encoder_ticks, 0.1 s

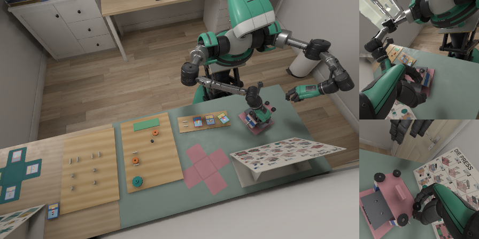R joints 121 40 -99 96 97 -56 11, 578 -55 122, 0 -1 -100, 71 71 -1, 21, tips 15 28 124, 24 65 126, 6 65 126, -10 40 66, -22 39 59. L joints 116 34 -83 63 132 -104 -78, 540 144 197, 0 0 -100, 49 87 0, 34, tips 15 -22 124, 23 -71 126, 7 -71 125, -10 -40 66, -22 -39 59. Torso joints 175. Base. Camera 887 -567 1021, -43 8 -90, 25 97 -4
3427,2505,922,3135,3157,1408,2177,21,15,28,124,24,65,126,6,65,126,-10,40,66,-22,39,59,3366,2433,1102,2765,3551,868,1160,34,15,-22,124,23,-71,126,7,-71,125,-10,-40,66,-22,-39,59,175,0,0,2048

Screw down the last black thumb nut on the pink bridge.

3414,2508,936,3123,3182,1406,2127,5,16,35,122,23,60,124,6,62,124,-10,40,66,-21,39,59,3367,2435,1102,2767,3551,868,1161,34,15,-22,124,23,-71,126,6,-72,125,-10,-40,66,-21,-39,59,175,0,0,2048
